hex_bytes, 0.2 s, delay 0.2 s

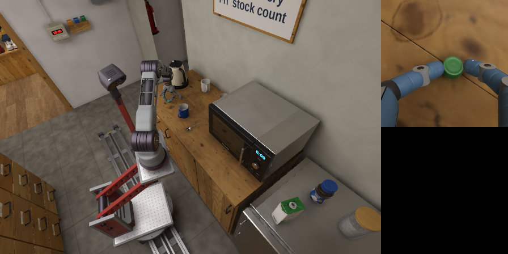R -274 1075 1269, -4 99 -12, -94 0 33, 22, tips 18 -7 144, 18 30 148, -18 102 129, -18 -101 129. Base. Camera 1978, -7 75 65, 100 9 0

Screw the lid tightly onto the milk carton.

7FE7FE80F80D806801F24800800800800800800800800800800800800800800800
